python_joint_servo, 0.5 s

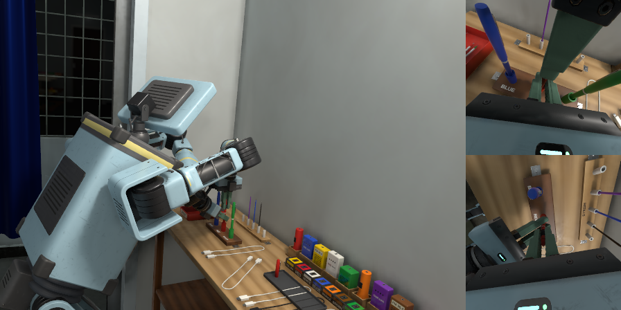R joints 139 1 -113 77 -65 73 162, 527 34 129, 0 1 -100, 100 -7 0, 9. L joints 135 7 -126 118 37 -83 130, 527 34 77, 82 5 -56, 5 -100 -1, 9. Torso joints 377. Base. Camera -399 -1254 678, 58 79 -21, 82 -57 9
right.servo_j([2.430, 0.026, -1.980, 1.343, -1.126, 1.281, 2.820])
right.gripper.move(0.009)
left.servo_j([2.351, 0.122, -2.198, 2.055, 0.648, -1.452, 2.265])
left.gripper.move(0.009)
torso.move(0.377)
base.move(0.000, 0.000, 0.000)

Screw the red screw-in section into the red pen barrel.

right.servo_j([2.420, 0.028, -1.969, 1.338, -1.137, 1.290, 2.729])
right.gripper.move(0.024)
left.servo_j([2.350, 0.123, -2.199, 2.053, 0.649, -1.448, 2.264])
left.gripper.move(0.000)
